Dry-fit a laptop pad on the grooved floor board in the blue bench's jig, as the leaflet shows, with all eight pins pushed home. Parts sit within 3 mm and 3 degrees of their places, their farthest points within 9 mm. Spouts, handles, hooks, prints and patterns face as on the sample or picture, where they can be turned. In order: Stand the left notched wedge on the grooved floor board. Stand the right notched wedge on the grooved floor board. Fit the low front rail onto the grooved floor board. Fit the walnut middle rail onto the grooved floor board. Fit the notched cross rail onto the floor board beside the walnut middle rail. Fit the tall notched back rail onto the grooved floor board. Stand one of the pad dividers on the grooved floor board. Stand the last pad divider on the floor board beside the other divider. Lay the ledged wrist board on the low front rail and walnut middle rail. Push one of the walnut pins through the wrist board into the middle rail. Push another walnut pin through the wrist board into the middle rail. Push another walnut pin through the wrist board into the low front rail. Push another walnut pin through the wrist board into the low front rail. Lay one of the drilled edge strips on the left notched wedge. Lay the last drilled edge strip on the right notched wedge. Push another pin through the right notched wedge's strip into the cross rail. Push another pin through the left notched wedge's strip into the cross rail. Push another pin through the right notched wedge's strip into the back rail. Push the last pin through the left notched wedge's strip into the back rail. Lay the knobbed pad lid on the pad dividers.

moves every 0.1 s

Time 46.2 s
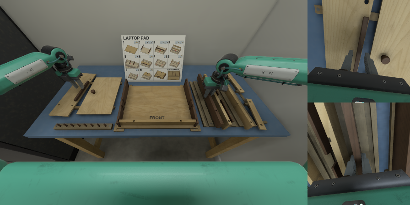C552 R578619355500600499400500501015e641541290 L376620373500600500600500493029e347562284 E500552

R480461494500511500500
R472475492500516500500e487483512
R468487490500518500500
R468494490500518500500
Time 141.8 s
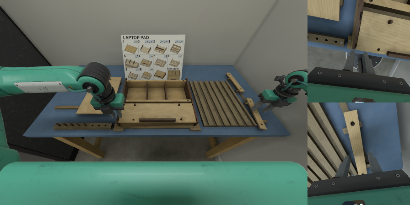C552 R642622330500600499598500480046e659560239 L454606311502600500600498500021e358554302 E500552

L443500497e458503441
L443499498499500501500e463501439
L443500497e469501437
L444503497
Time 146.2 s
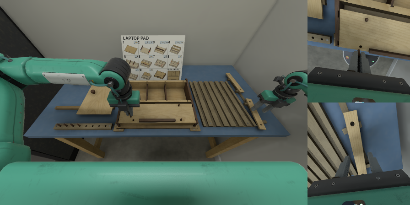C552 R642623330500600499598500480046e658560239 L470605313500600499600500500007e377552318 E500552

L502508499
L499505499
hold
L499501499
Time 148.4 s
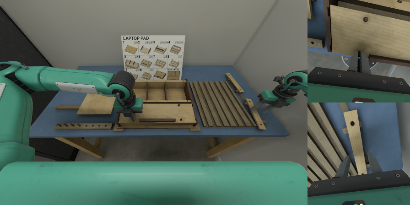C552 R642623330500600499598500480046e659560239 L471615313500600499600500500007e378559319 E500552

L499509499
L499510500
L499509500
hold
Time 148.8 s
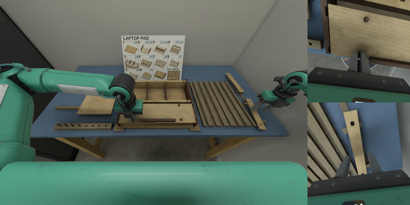C552 R642623330500600499598500480046e659560239 L471618313500600499600500500007e378561319 E500552

L499505499
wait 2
L499502499
L499501499500500500510
hold
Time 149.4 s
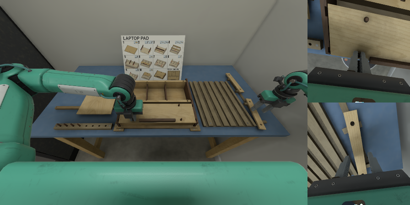C552 R642623330500600499598500480046e659560239 L471618313500600499600500500012e378561319 E500552

hold
L499500499
R499500499 L499499499
R499505499 L499495499
R499510500 L499490499
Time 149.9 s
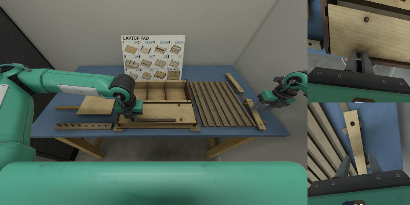C552 R642624330500600499598500480046e659560239 L471618313500600499600500500017e378560319 E500552

R499511500 L499484499e501487500
R499510499500500500460 L499481499
R499506498500500500460 L499483499
R499501498500500500468 L499490499
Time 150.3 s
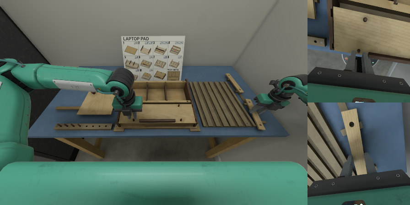C552 R642629331500600499598500480029e659560240 L471612313500600499600500500017e378556319 E500552

L499495499
L500498499
hold
hold
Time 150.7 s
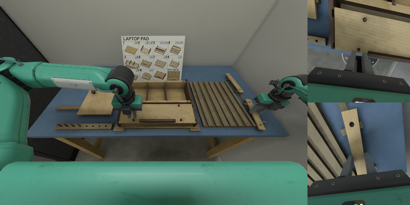C552 R642629330500600499598500480029e659560240 L471610313500600499600500500017e378556319 E500552

R499491499 L490500499500500500504
R497481499 L479500498
R489466501 L464502497
R479457502501499500500 L452504497
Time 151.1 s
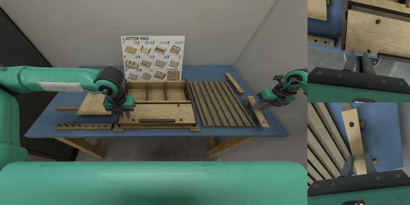C552 R639619331500600499598500480029e658559239 L460611313500600499600500500021e369556313 E500552

R466462505 L446505496
R455474507500499501500 L446505496
R449486508500498502500 L446505497
R446494509501498502500e496486528 L446505497e477502467
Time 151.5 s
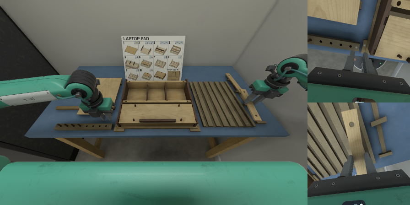C552 R621610334498600500598502483029e658556247 L438613312501600499600499500021e350559290 E500552

R445496509501498502500e495483530 L446504496e466499438
R446496509501498502500e493483533 L444504496
R445496507501498502500e490483536 L444504495
R445496508501499502500e488483538 L446505496
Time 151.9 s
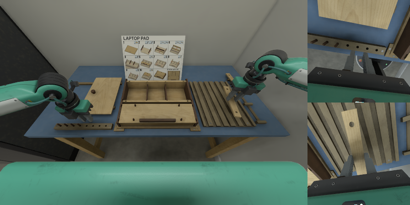C552 R597608339496600501599504485029e655548261 L415615311501600500600499500021e338558263 E500552

R446496509501499502500e485483540 L451506497
R446497509501498502500e483482540 L458506498
R447497509501498502500 L473509498
R447497508501498502500 L489510498
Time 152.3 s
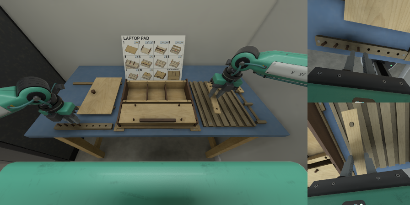C552 R574607343494600502599507488029e648541278 L400619310501600500600499500021e334559244 E500552

R447497508501498502500 L498507499
R447496509501498502500 L500502500
R447496509501498502500e469487540
R446496509501498502500e467486538
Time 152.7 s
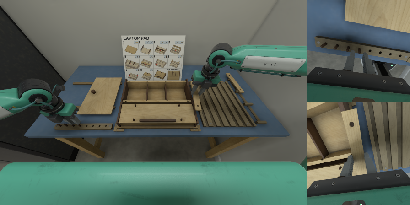C552 R550606347491600503599509491029e636536295 L399620310501600500600499500021e334559243 E500552

R447496508501499502500e464489537
R447497508501499502500e462493535
R447497509502498502500e461494533
R447496509502498502500e459495531
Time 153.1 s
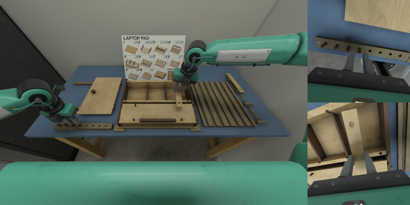C552 R530605350489599504599511493029e620532311 L399620310501600500600499500021e334559243 E500552

R447496509501498502500e457496529
R447496509501498502500e455498527
R447496509501498502500e455498524
R447497509502499502500
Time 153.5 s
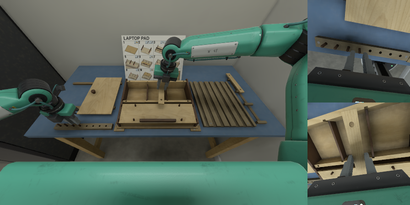C552 R507604355487599505599513496029e601530322 L399620310501600500600499500021e335559243 E500552

R447497509502498502500
R447496509502498502500
R447496509501498502500
R447496509501498503500
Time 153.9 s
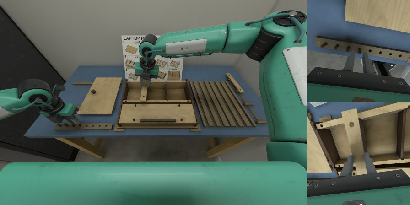C552 R481603359484599506599516499029e581531329 L399620310501600500600499500021e335559243 E500552

R448496509
R449498508502499502500e451504506
R456508507502499502500e456509505
R467517505502499502500e466513504
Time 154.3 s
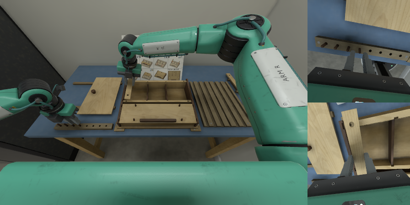C552 R460605363481598507598518501029e561533333 L400620310501600500600499500021e335559243 E500552

R483519503501499501500
R495515501
R501507500
R502502499
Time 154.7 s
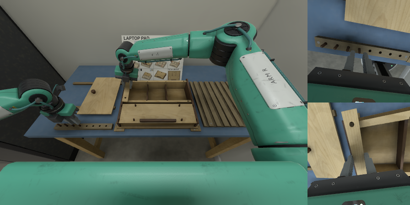C552 R457610363481598508598519502029e556537333 L400620309501600500600499500021e335559243 E500552

hold
hold
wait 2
R502499499 L502499499
R503499499 L503498499
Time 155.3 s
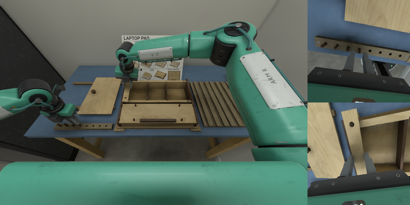C552 R457611363481598508598519502029e556537333 L400620310501600500600499500021e335559243 E500552

R503499499
hold
hold
R501502498
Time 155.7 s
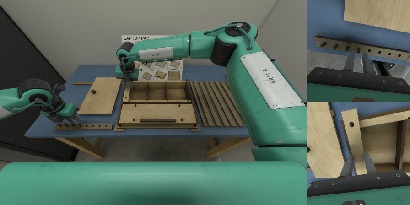C552 R457611363481598508598519502029e556537333 L400620310501600500600499500021e335559244 E500552

R501506498501500500500
R501507499
R500506499
R499504499
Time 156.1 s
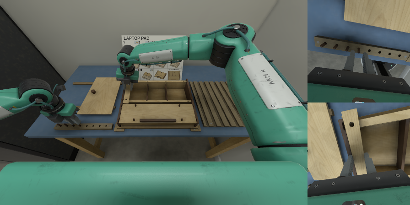C552 R457614363481598508598519502029e556538334 L400620310501600500600499500021e335559244 E500552

R499503498
hold
hold
hold
R501499499501500500510
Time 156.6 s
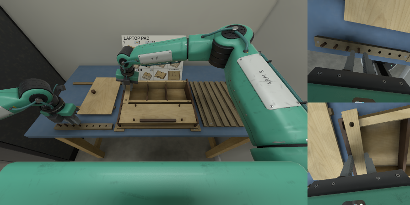C552 R457615363481598508598519502029e555539334 L400620310501600500600499500021e335559244 E500552

R501499499501500500507
hold
hold
R502494499
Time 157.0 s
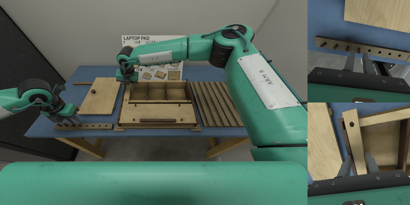C552 R457615363481598509598519502039e555539334 L400620310501600500600499500021e335559244 E500552

R504486500
R515483502499500500510
R534487505499500499510
R549492507
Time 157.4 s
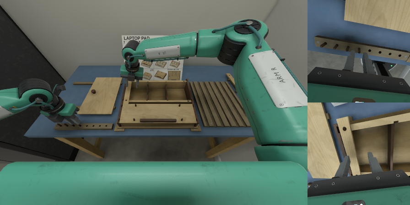C552 R466609365482598508598518502046e562536333 L400620310501600500600499500021e335559244 E500552

R554496508499500499500
R555499508499500498500
R554500508499500498500
R554500508
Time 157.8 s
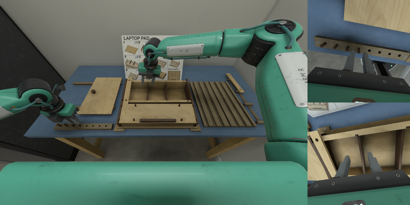C552 R489609369484598507599516502046e581535331 L400620310501600500600499500021e335559244 E500552

R554500508499500498500e538499489
R555500509
R554499509499500498500
R554499508499499498500
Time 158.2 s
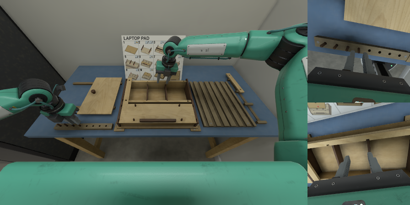C552 R509609373486599506599514502046e598536325 L400620310501600500600499500021e335559243 E500552

R554499508
R555500509499500498500
R555500509
R554500509499500498500e527502483
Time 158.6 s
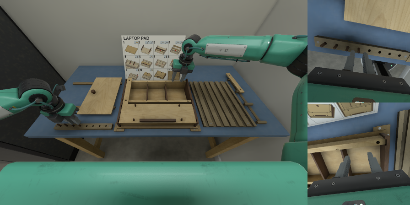C552 R532609377488599505599512502046e613538318 L400620310501600500600499500021e334559243 E500552

R554499508e525502483
R554499509500500498500e523502483
R554500509500500498500
R555500509499500498500
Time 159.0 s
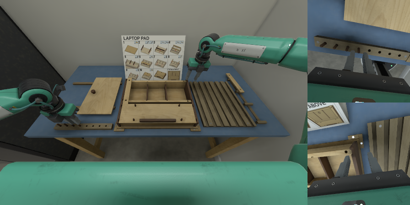C552 R558609381491599504600509502046e623539310 L400620310501600500600499500021e334559243 E500552

R554500508499500498500
R554499508499500498500
R554499509
R554499509500500498500e510501490
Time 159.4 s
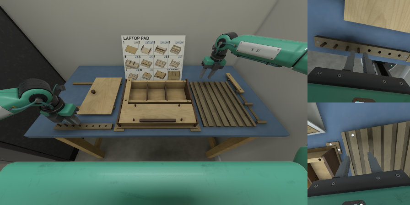C552 R579609385492600502600507502046e631542304 L400620310501600500600499500021e334559243 E500552

R554500509500500498500
R554499509499500498500
R554500508499500498500
R554499509500500498500
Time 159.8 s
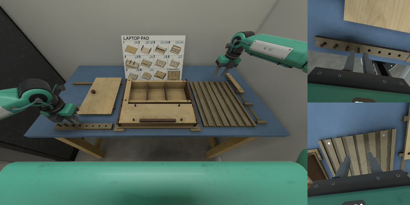C552 R605610390495600501600505502046e634543300 L400620310501600500600499500021e334559243 E500552

R554499509500500498500
R554500509499500498500
R553500509499500498500
R553502509500500498500
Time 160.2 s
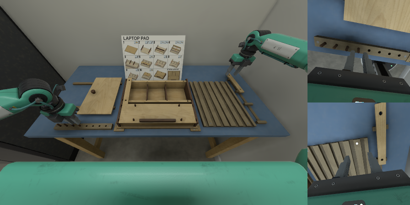C552 R628610394497600500600503502046e635546300 L400620310501600500600499500021e334559243 E500552

R552506509500499498500e490506512
R544516507500499498500
R530527505500500498500
R517531502
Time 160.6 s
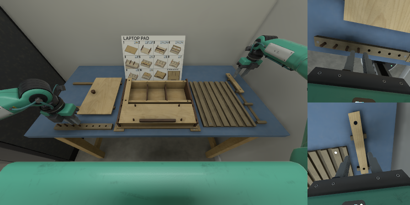C552 R644619397499600499600501503046e631550304 L400620310501600500600499500021e334559243 E500552

R507523501
R501512500
R499504499
hold
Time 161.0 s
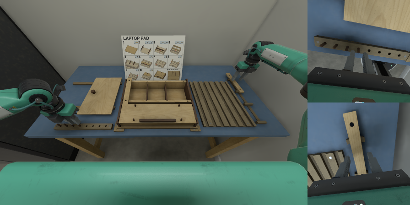C552 R645624397500600499600500503046e630554306 L400620310501600500600499500021e334559243 E500552

hold
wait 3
R498498498
hold
hold
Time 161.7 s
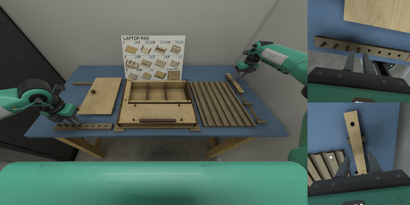C552 R645624397500600499600500503046e631553305 L400620310501600500600499500021e334559243 E500552

hold
R499505499
R499511499
R499513499
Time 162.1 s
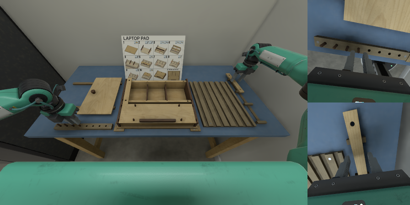C552 R645626397500600499600500503046e630555306 L400620310501600500600499500021e334559243 E500552

R500510499
R500505499
hold
hold
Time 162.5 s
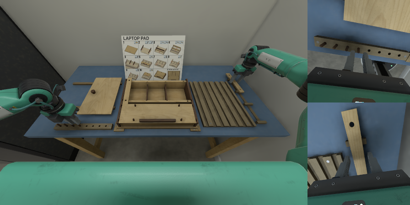C552 R645630397500600499600500503046e630556306 L400620310501600500600499500021e334559243 E500552

R500499498500500500460
R500499498500500500460
R500499499500500500469
hold
hold
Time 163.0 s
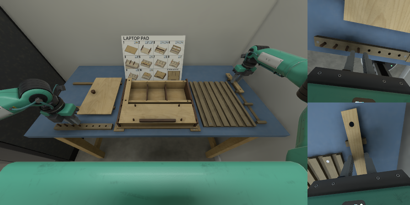C552 R645630397500600499600500503029e630556306 L400620310501600500600499500021e334559243 E500552

hold
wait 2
R498490498
R493481496
R477479491501500499500
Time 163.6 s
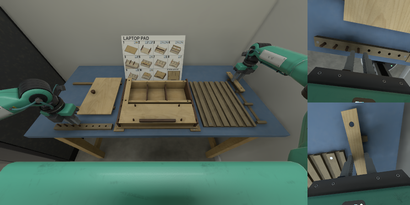C552 R643625396500600499600500503029e631554305 L400620309501600500600499500021e334559243 E500552

R460482486501500498500
R451486482501501497500
R448489482501501497500e506484490
R447491482501500498500
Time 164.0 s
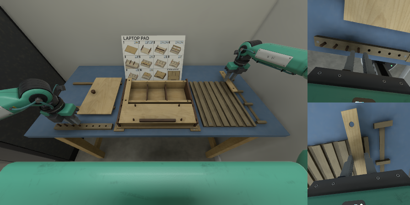C552 R622619389505600502600495502029e636547298 L400620310501600500600499500021e334559244 E500552

R447491482501500498500
R448491481501501498500
R448491482501501497500
R448491482501500497500
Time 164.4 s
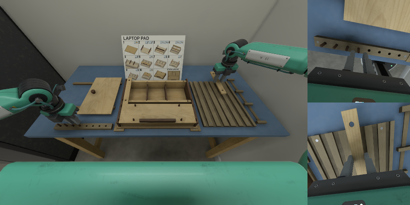C552 R599616382509600504600491501029e636543297 L400620310501600500600499500021e334559244 E500552

R447491482501500498500e489488510
R448491482501501498500
R448491482501501497500
R448491482501500497500
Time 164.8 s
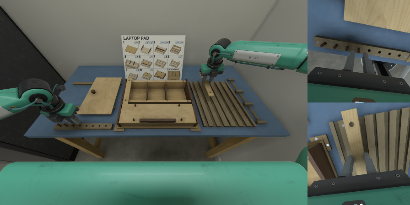C552 R577612375514599506599486500029e631538302 L400620310501600500600499500021e334559244 E500552

R448491482501500498500
R449491482502501498500e476488519
R449491482502501498500e473487520
R452492483501500498500e470489521
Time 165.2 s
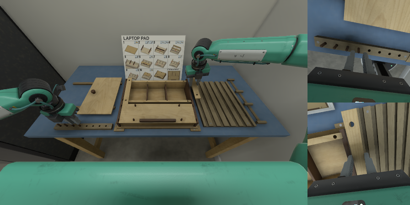C552 R555609367517598508599483499029e622533310 L400620310501600500600499500021e334559244 E500552

R458495485501500498500
R474502490
R489508495
R498508498500500500500
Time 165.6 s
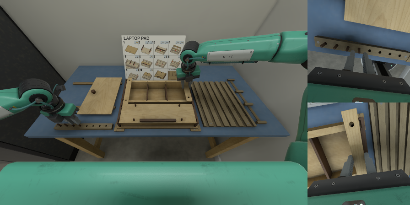C552 R545610364519598509598481499029e614532315 L400620310501600500600499500021e335559244 E500552

hold
hold
hold
hold
hold
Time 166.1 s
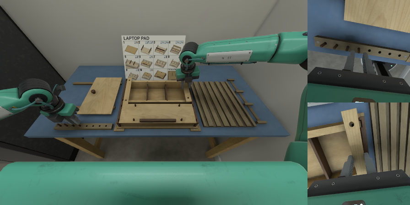C552 R545611364519598509598481499029e614532315 L400620310501600500600499500021e334559244 E500552

R503499500
hold
hold
hold
R501503498
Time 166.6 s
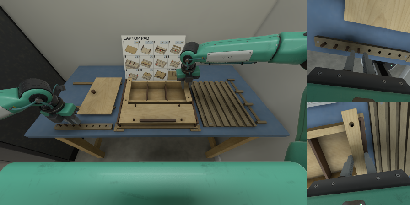C552 R545611364519598509598481499029e614532315 L400620310501600500600499500021e334559243 E500552

R501507498
R501508498
R501506499
R502505498
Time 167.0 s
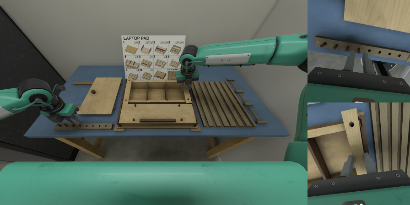C552 R545614364519598509598481499029e614534316 L400620310501600500600499500021e334559243 E500552

R502503498
hold
R501500499
hold
hold
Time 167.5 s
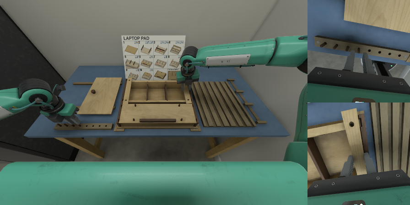C552 R546615364519598508598481499029e614534316 L400620310501600500600499500021e334559244 E500552

R501500499500500500510
R501500499501500500507
hold
hold
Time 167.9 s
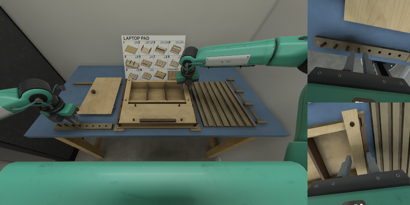C552 R546615364519598509598481499039e614534316 L400620310501600500600499500021e334559243 E500552

R501496499 L501502499
R501492499 L501508499
R501487499 L501511499
R501481499 L501510500
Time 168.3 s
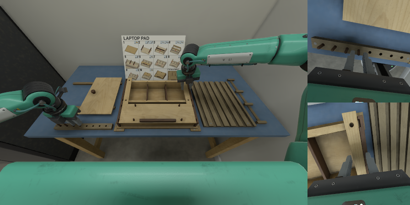C552 R546611364519598509598481499036e615533315 L400624310501600500600499500021e334559244 E500552

R501481499 L501507500500500500479
R501486499
R501492499
hold
